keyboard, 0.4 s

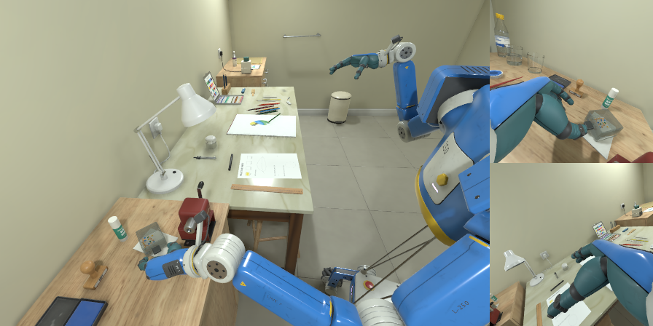R 389 253 946, -77 42 -48, -54 -4 84, 96, tips 15 -12 123, 21 106 124, 4 106 125. L -248 512 331, -50 55 67, 80 -1 60, 32, tips 15 -14 124, 16 -79 126, 7 -44 74. Base. Camera 598, -3 58 81, 100 5 0

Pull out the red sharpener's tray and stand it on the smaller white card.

L> d7 r18 s11
